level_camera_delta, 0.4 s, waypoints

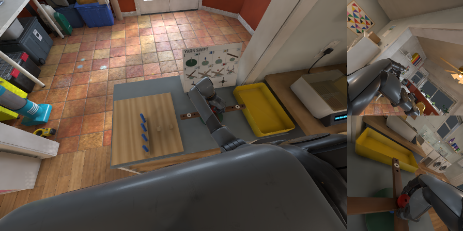R 261 679 413, 0 100 0, 93 0 -36, 35, tips 17 17 124, 26 69 125, 6 69 124, -14 43 56. L -537 4 204, -10 -1 100, 97 24 10, 96, tips 17 13 122, 29 -106 123, 6 -107 125, -18 -107 121. Base. Head -13 62. Camera 777, 0 88 48, 100 0 0

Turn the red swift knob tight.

R498500501500500500517t500496500i501512499m500513499r500499505 L499501501500500500500 B500500500
